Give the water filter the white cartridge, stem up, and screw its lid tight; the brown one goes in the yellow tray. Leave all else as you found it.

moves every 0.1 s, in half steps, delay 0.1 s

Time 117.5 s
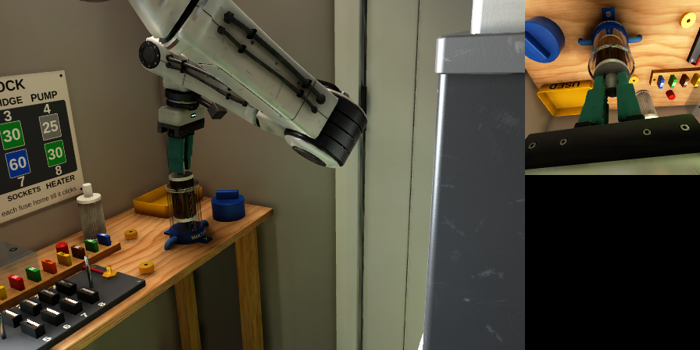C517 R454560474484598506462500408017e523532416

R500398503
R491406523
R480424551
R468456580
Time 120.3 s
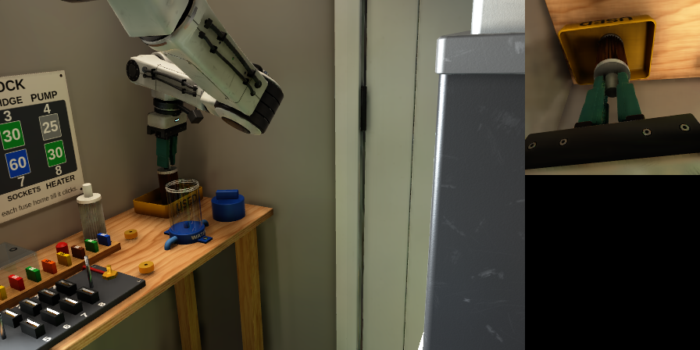C517 R436574521484598506462500407017e493527447

hold
hold
hold
hold
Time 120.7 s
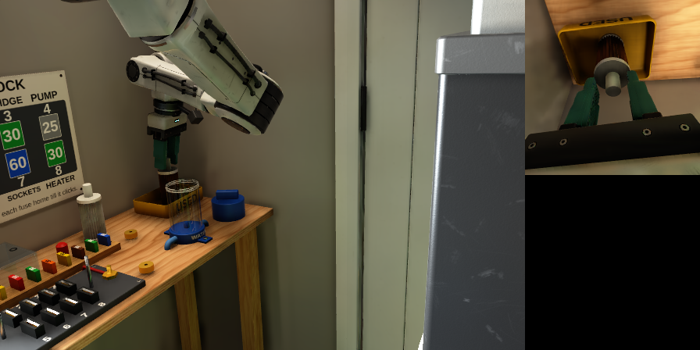C517 R436574521484598506462500407042e493527447

hold
hold
R500482500500500500503
R497462497500500500508
R489444483
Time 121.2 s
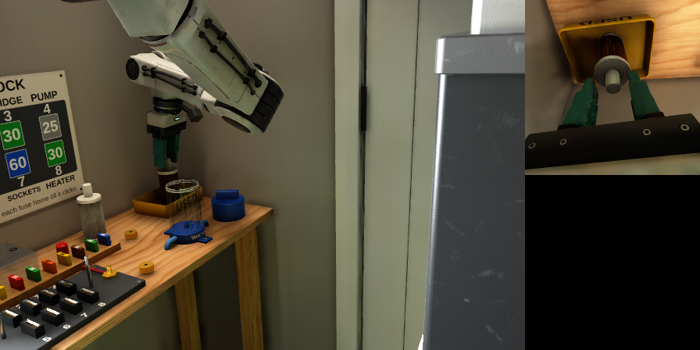C517 R435569520484598507462500407042e494526447

R474440464500502500500e503498500
R456460440500504500500e495518488
R440490420500504500500e487534479
R430508409500504500500e484542475
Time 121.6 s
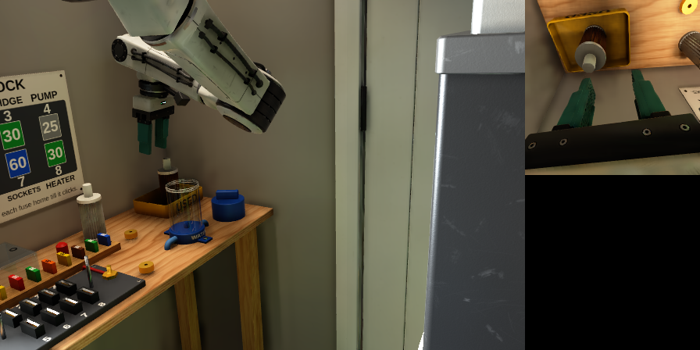C517 R427563509484598507460500408050e494529445

R430508409500506500500e478540477
R432506411498506501500e485526486
R433506410497504500500e490512495
R437506414499504498500e487510498
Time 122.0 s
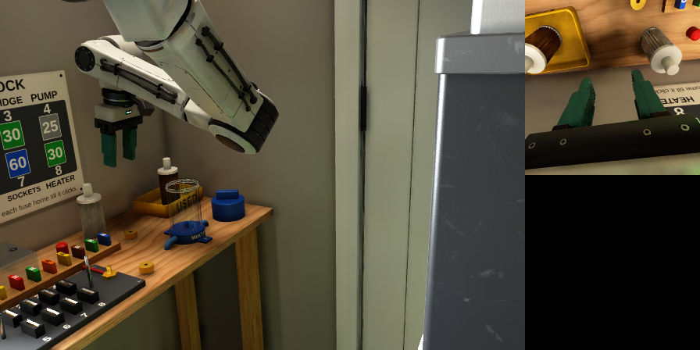C517 R413564491484598508457500410050e491534442

R441506422500504500500e490498506
R455506441e494494508
R472502461498502501500
R486502480
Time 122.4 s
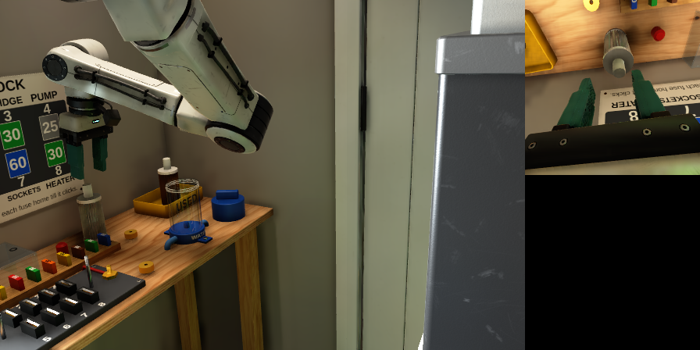C517 R404565478485598508455500411050e489534443

hold
R500500500
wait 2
R500510500
R500520500500500500494
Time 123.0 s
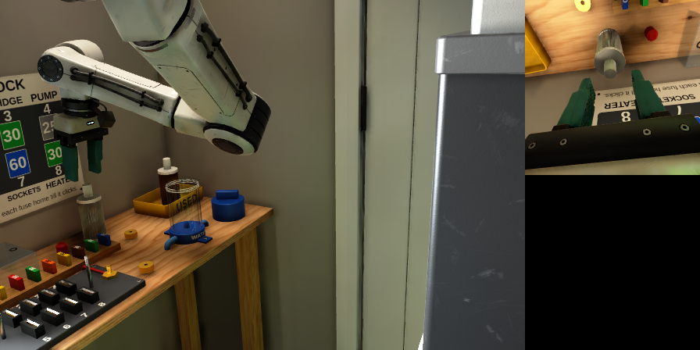C517 R403566477484598508454500411050e488535442

R501532502
R503538503500500500492
R501534502
R501524502
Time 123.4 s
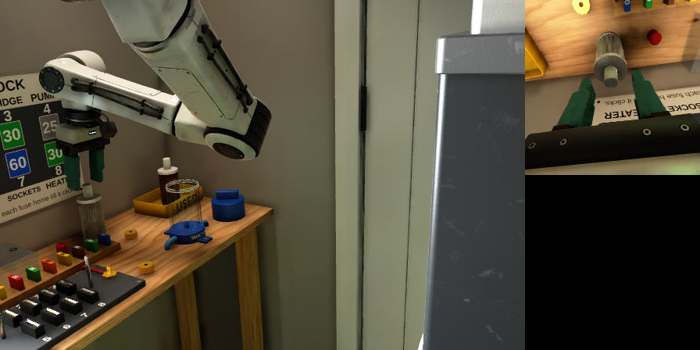C517 R403573477484598508455500411042e489537440

R500512500
R500504500
hold
R500500500500500500460
R500498500500500500460
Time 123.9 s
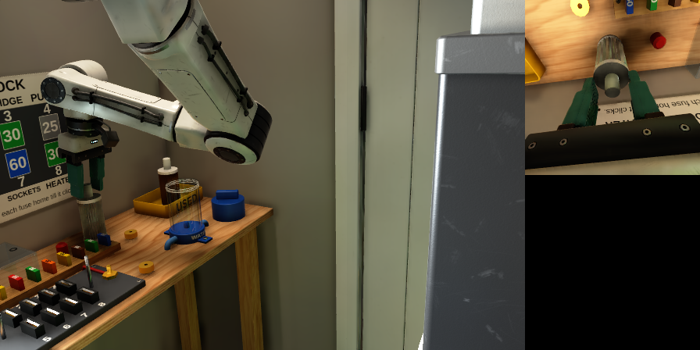C517 R403575477484598508455500411042e489538439

R500498500500500500460
hold
R500500500
R500500500500500500468
hold
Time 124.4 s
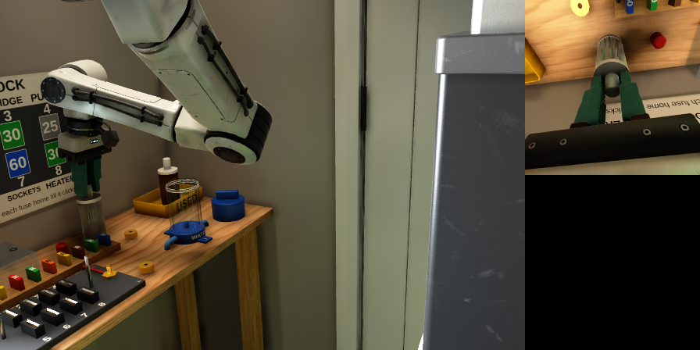C517 R403575477484598508455500411017e489538439

hold
hold
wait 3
R500484500
R500464500
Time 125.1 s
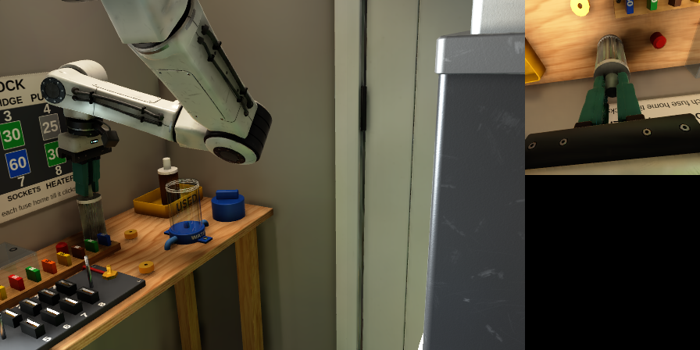C517 R403574477484598508455500411017e489538440

R500436500
R502416499
R503400500500498500500
R507396499
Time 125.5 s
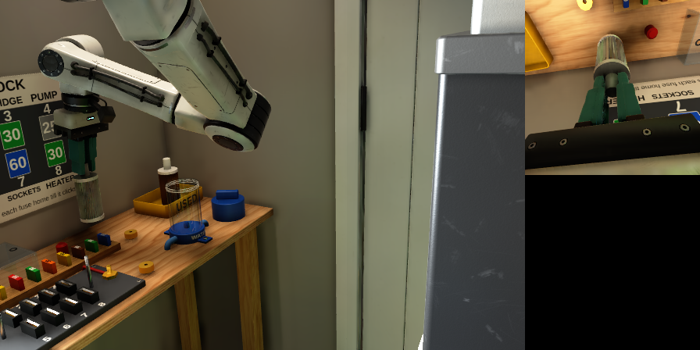C517 R404558477484598508455500411017e488531446

R527400498500498500500
R551412496500496500500
R578438496500496500500e551482488
R595464495500496500500e576482472
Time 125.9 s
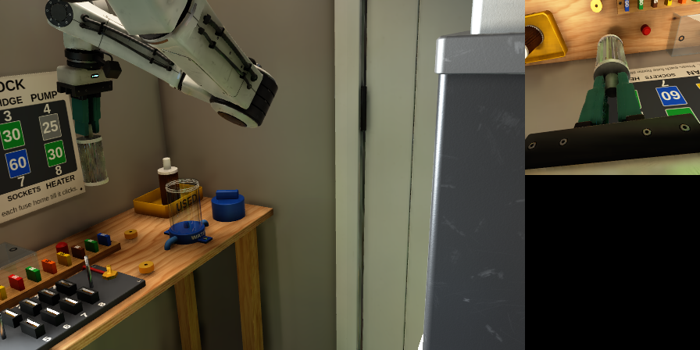C517 R413540477484598508457500410017e494524448

R606486491499496498500e597478459
R610496493499496498500
R608498491500496500500
R607500493500496500500
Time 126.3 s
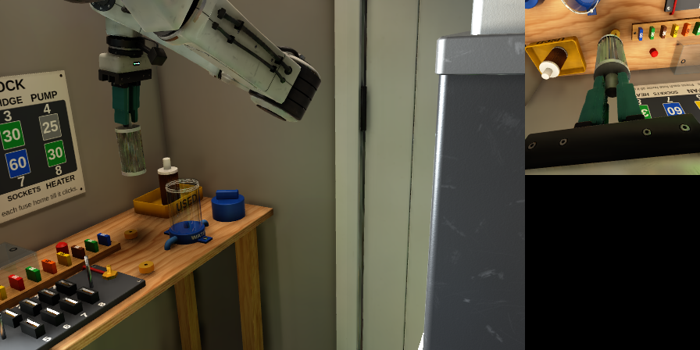C517 R435538475484598507460500409017e513522438

R601504492499496498500
R590508494499496498500
R559516495
R530522498500498500500
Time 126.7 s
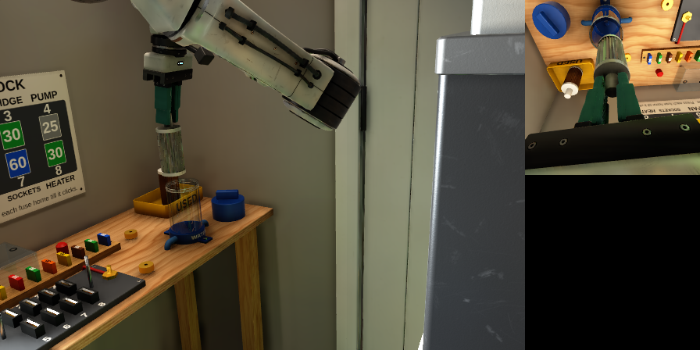C517 R454541474484598507462500407017e524523425

R508516501
hold
R500500500
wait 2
R500516500
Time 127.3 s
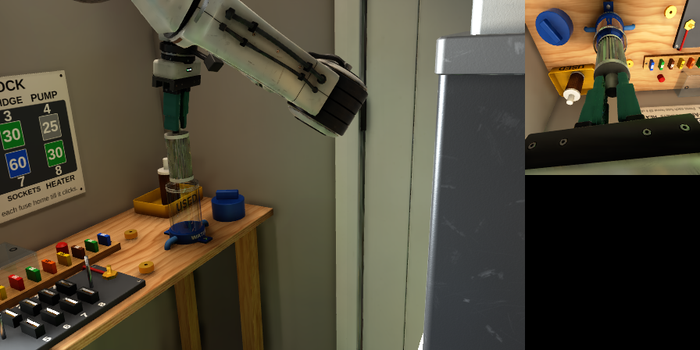C517 R454543474484598506463500407017e524524423

R500534500e490526482
R499560498
R497576500
R500582500
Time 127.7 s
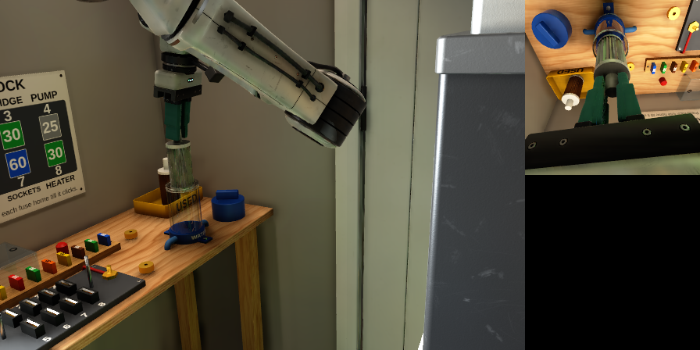C517 R454552474484598506463500407017e522531418

R500574500
R502556499
R502538499
R500526500
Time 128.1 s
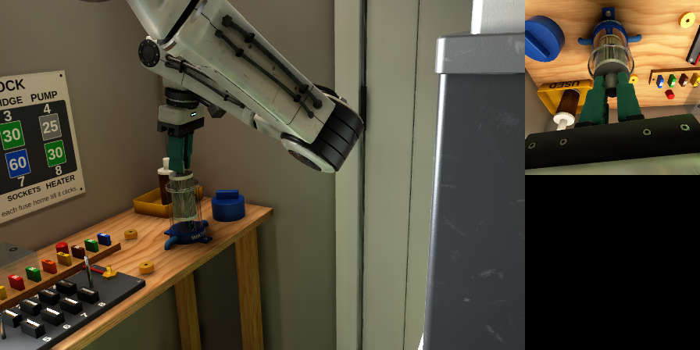C517 R454566474484598506463500407017e521536412

R500522500
R500520500
R500524500
hold
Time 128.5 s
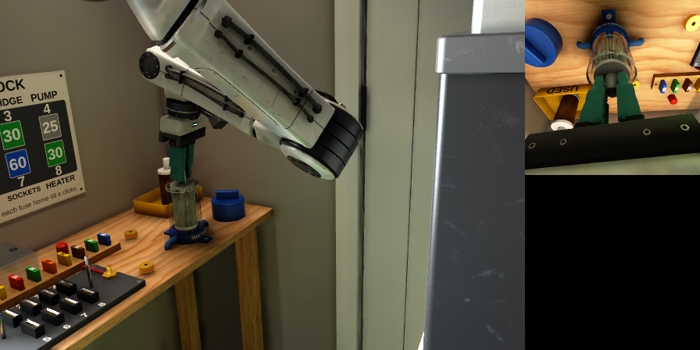C517 R454569474484598507462500407017e520537411

hold
R499506498
R499502498499500498519
R499500498
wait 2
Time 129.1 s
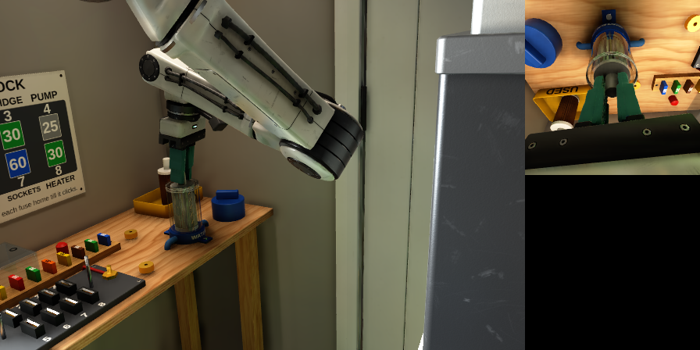C517 R454570474484598506462500407024e520537411

hold
hold
R501496502500500500503
R501482502
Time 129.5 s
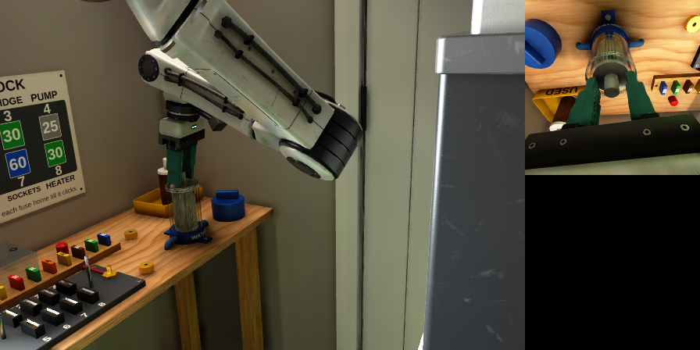C517 R454570474484599506462500407039e520537411

R503464503500500500513
R510440512499496498500
R522430529499492496521
R541450557497486490500
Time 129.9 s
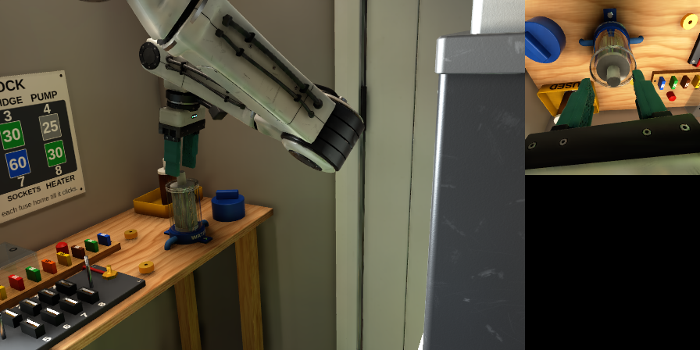C517 R456561476485599506464500407056e522531417

R558482580495480485525
R567502590495476485500e503446553
R567514588495476485517e498456547
R554546572497476487500
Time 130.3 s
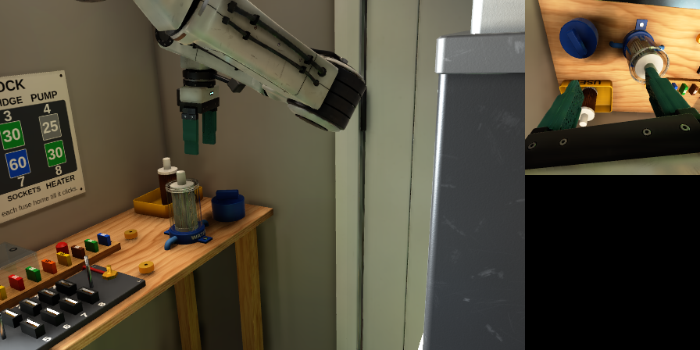C517 R467557492494600501478499402090e523520428

R540578553499478490500
R521596527502482493500e472546492
R508596509503486497500e469560479
R499580498502490499500e479544481
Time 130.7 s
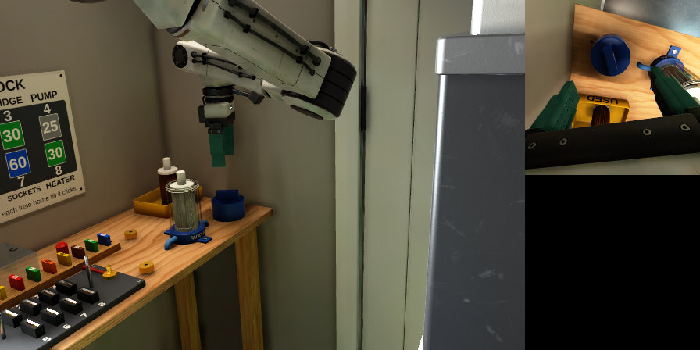C517 R474572502500600499492499400094e519525429

R502552499502494499500e491522489
R502526499
hold
R499500498
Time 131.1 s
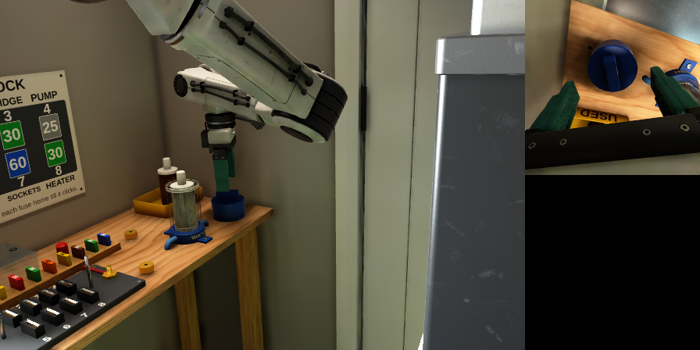C517 R475582502500600500496500400094e518528428

hold
hold
R500516500
R500534500
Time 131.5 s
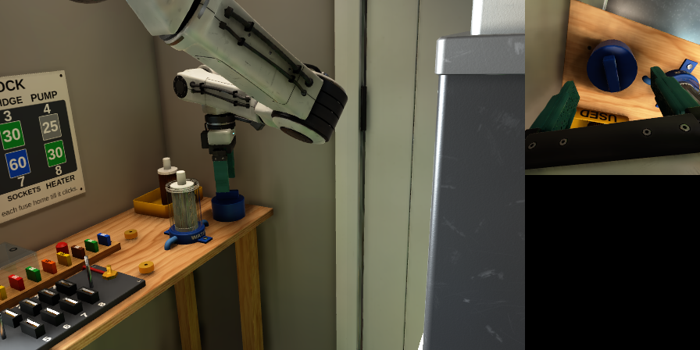C517 R474582502500600500496500400094e517528427

R500550500
R500554500
R500548500
R500536500
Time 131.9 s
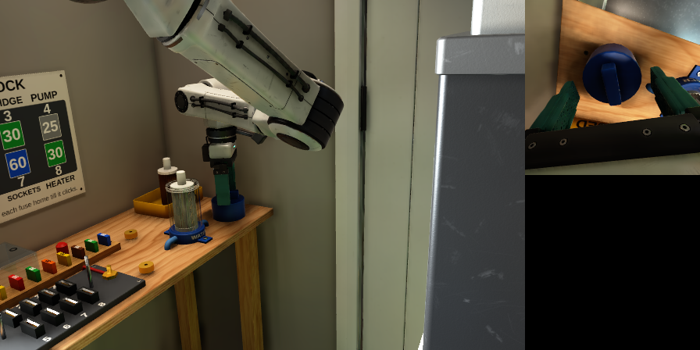C517 R474592502500600500496500400094e515532426

R500520500
hold
hold
R502500499500500500460
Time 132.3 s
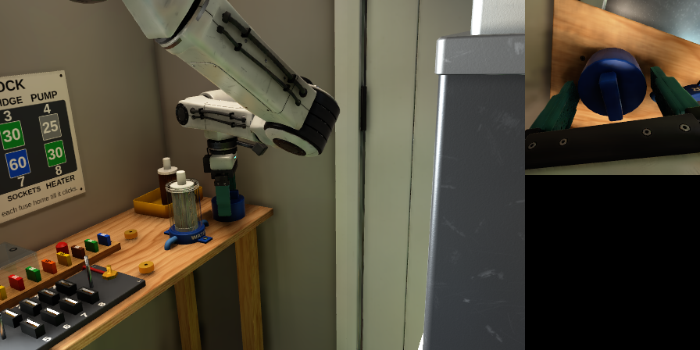C517 R474596502500600500496500400094e515532426

R502500499500500500460
R500498500500500500460
hold
hold
R500500500500500500460
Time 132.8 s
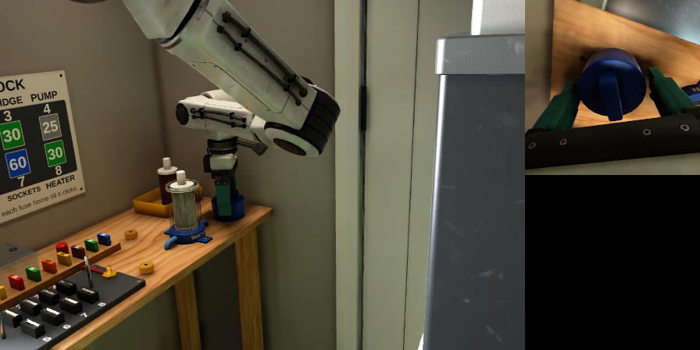C517 R474596502500600500496500400081e515532426

R500500500500500500460
R500500500500500500490
R500500500500500500490
R500500500500500500490
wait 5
R500484500500494500500
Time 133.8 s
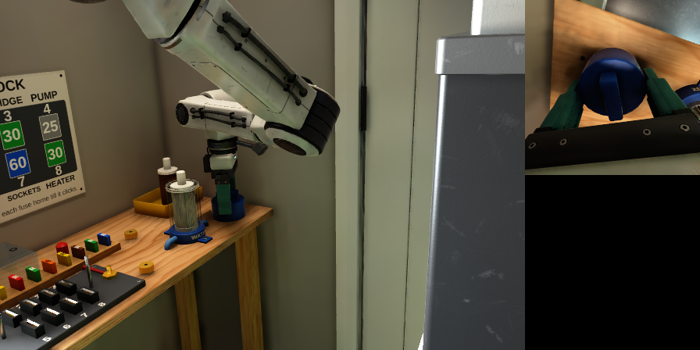C517 R474596502500600500496500400077e515532426

R500462500500488500500
R503432500500478500500
R500408500500472500500
R500392500498466501500e523456517
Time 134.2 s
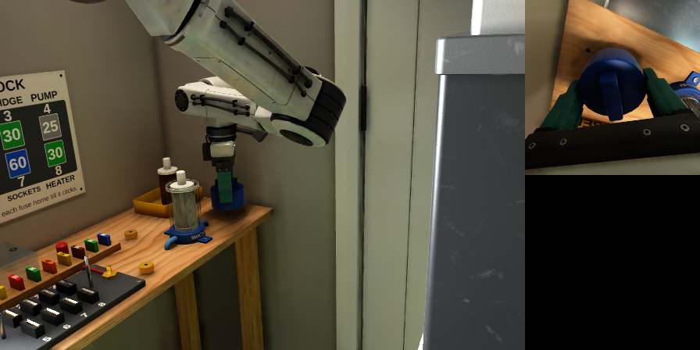C517 R475583502500600500510500400077e519526428

R499390498498464501500e510472515
R496396495500462500500e507474515
R491406489500462500500e513464515
R485428479499462498500e515466511
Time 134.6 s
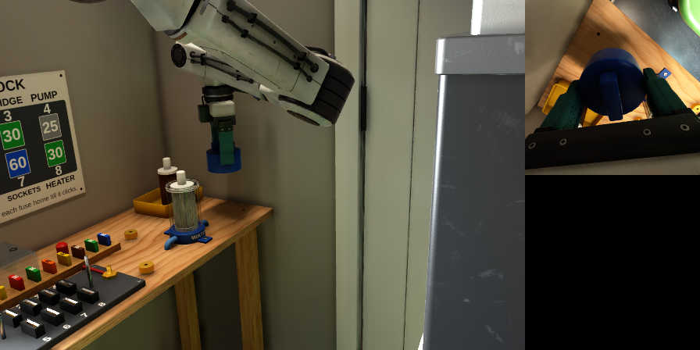C517 R474562501500600500536500407077e521519431

R478452469500462500500
R472474458498462501500
R468486454498462501500
R464496452500462500500
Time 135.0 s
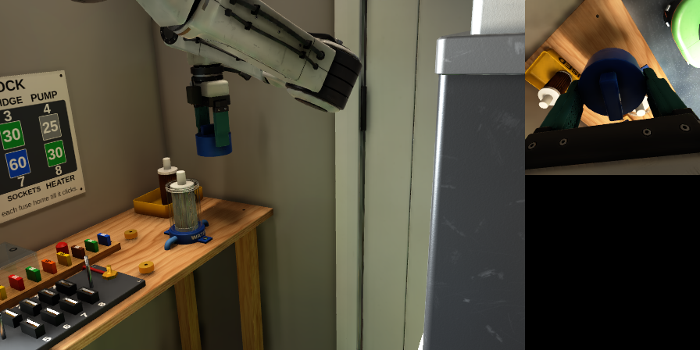C517 R468555493500600500560500420077e524517430

R463500450500462500500
R463500447500462500500
R463500447500460500500
R466502450499460498500
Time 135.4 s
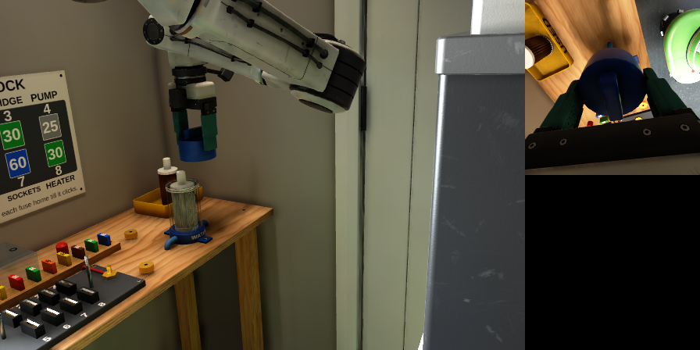C517 R461555482500600501580500440077e525517429

R467508455497462500500
R474522464498464501500
R482534476500466500500e497520487
R492536488500474500500e498516488
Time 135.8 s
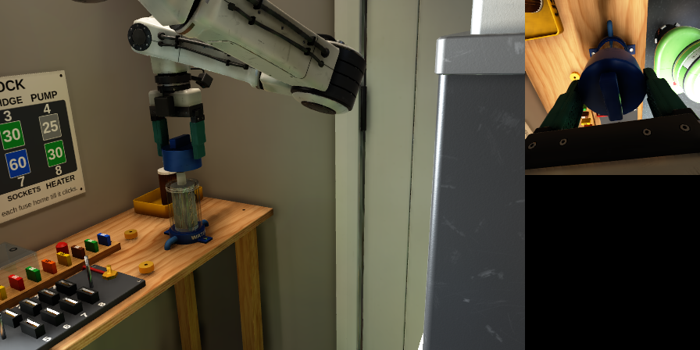C517 R455560474500600500594500466077e525519428

R496530495500484500500
R500516500
R500506500500498500500
hold
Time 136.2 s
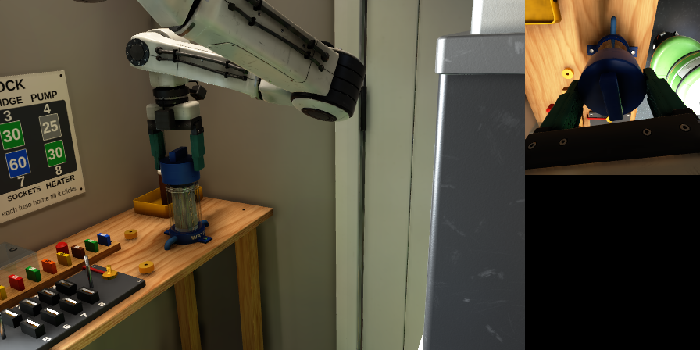C517 R455564474500600500596500470077e525520427

hold
hold
R500504500
R500510500
R499514498
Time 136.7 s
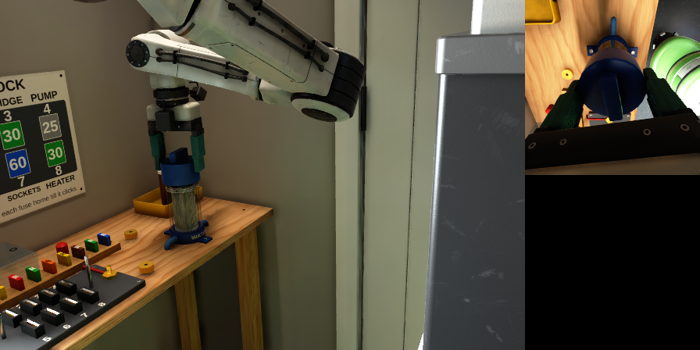C517 R455565474500600500596500471077e525520426

R500512500500502500500
R500506500500516500500
R500502500500536500500
R500502500500568500500
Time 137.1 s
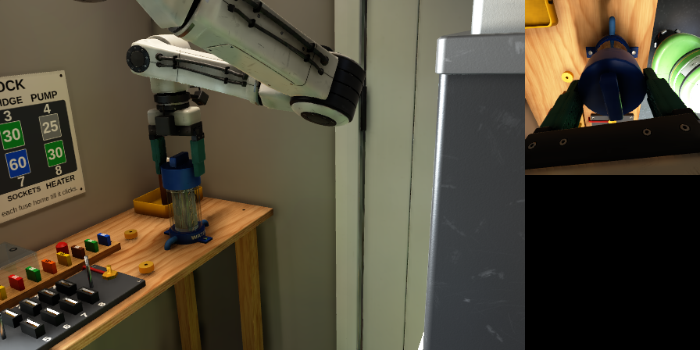C517 R455566474500600500591499459077e524522425

R500502500501598502500e472552479
R500502500500614500500
R500502500500616500500e481534487
R500502500500616500500e497506497
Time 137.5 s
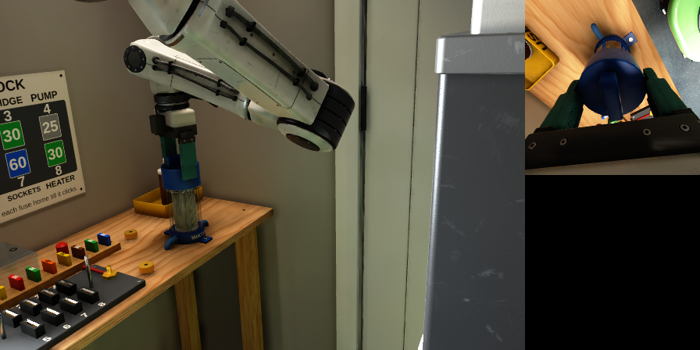C517 R455566474500600500530500405077e519531422

R500502500500616500500e497504497
R500502500500616500500e499504496
R500502500500614500500e504498499
R502502499500614500500e500504497
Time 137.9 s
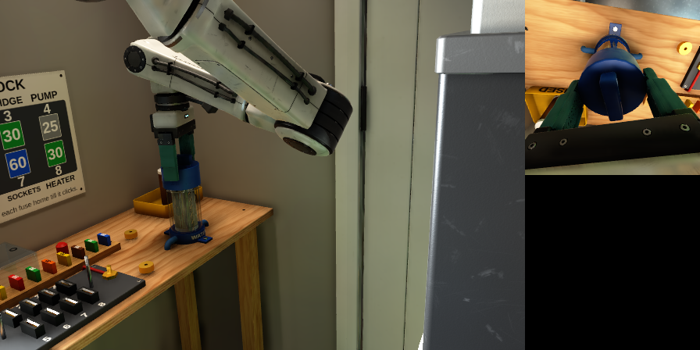C517 R455566474500600500460500408077e519531422

R502502499500616500500e499504496
R502502499500616500500e502498499
R502500499500616500500e497504497
R502500499500616500500e499502498
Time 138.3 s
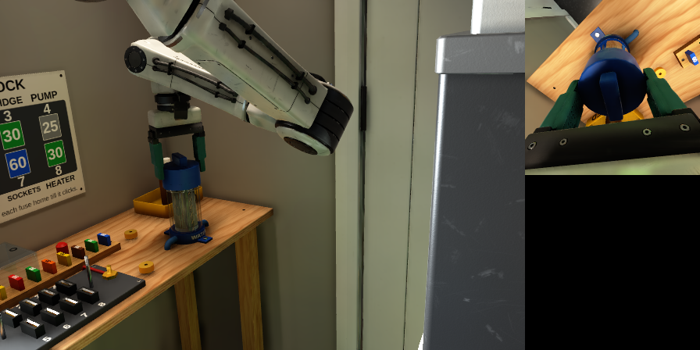C517 R455566474500600500403500477077e519532422

R500500500500616500500e503496500
R500498500500614500500e497502500
R499498498500614500500e497502500
R499498498500614500500e503496503
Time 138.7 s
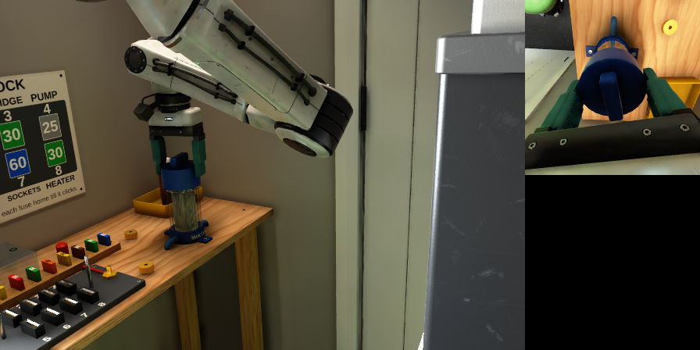C517 R455567474500600500412500547077e518532421

R499496498500614500500e504494505
R499496498500616500500e500498503
R499496498500612500500e490510498
R499494498500594500500e497500503
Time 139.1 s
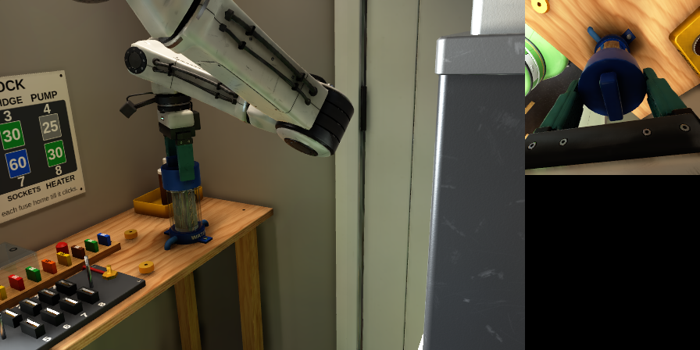C517 R455567474500600500482500598077e518532421

R497494500500572500500
R498494501500540500500e497500503
hold
R498494501500502500500
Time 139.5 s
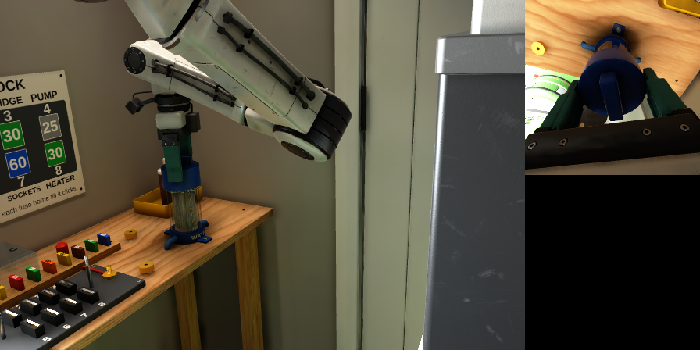C517 R455567474500600500507500600077e518533421

hold
hold
R500498500
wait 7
R500500500500500500517
hold
hold
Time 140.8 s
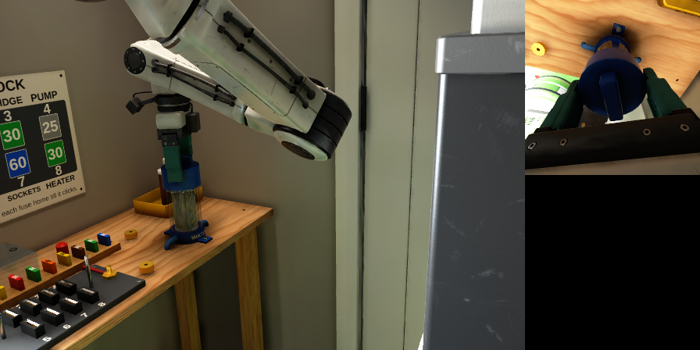C517 R455567474500600500507500600077e518533421

hold
hold
hold
R500498500500494500500
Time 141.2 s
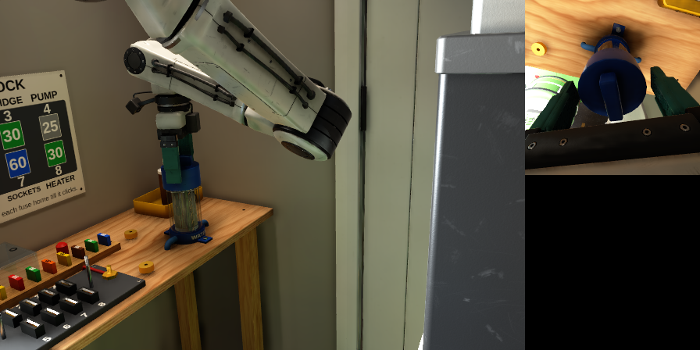C517 R455567474500600500507500600094e518533421

R500496500500472500500
R498494501500446500500
R500496500500416500500
R499500498500396500500
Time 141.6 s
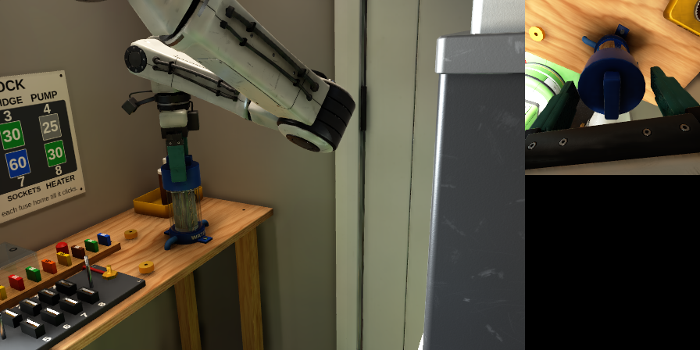C517 R455566474500600500472500596094e521528423

R500500500500388500500
R500500500500386500500e512472511
R500500500500386500500e501496502
R499500498498386501500e500500500
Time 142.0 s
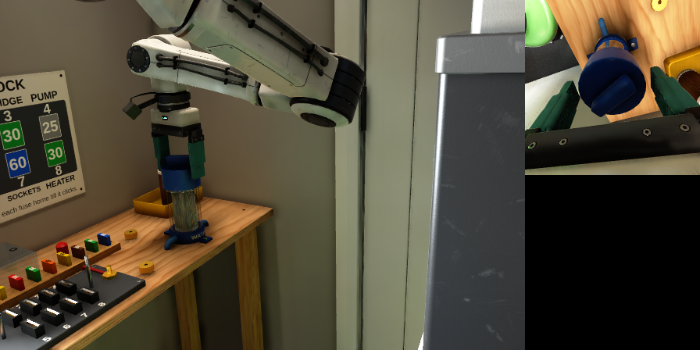C517 R455566474500600500411500546094e524522425

R500500500500386500500e497502500
R500500500500386500500e498500501
R500500500500384500500e498500501
R500500500500384500500e498502501
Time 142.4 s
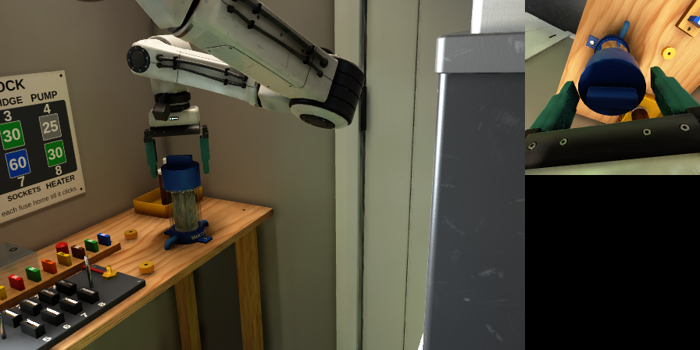C517 R455566474500600500410500456094e524522425

R500500500500386500500e501496502
R500500500500386500500e498502501
R500498500502386499500e500500500
R499500498502386499500e500500500
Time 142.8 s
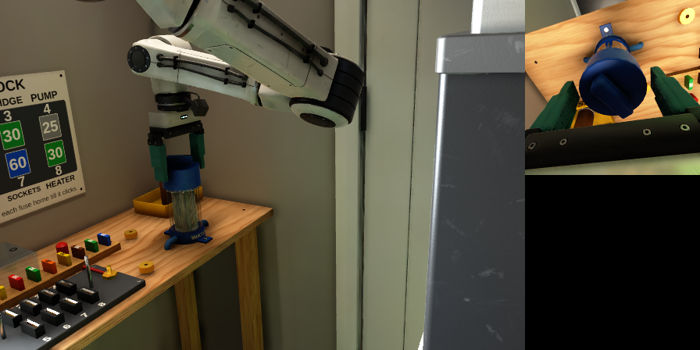C517 R455566474500600500461500408094e524522425

R500500500500384500500e500500500
R500500500500384500500e501498502
R500500500500386500500e499502498
R502500499500386500500e500500500
